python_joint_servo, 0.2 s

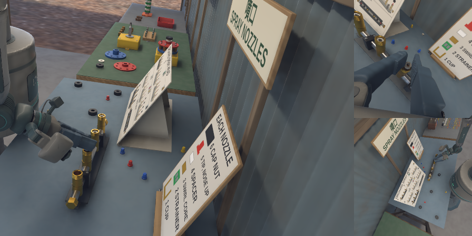R joints 73 64 128 102 61 -25, 339 -289 939, 84 17 -51, 29 -94 17, 15. Torso joints 373. Base. Camera 317 -1025 1460, 29 83 -48, 96 -24 16
arm.servo_j([1.279, 1.117, 2.234, 1.783, 1.069, -0.436])
arm.gripper.move(0.015)
torso.move(0.373)
base.move(0.000, 0.000, 0.000)

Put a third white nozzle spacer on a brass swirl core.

arm.servo_j([1.280, 1.129, 2.228, 1.787, 1.068, -0.443])
arm.gripper.move(0.009)
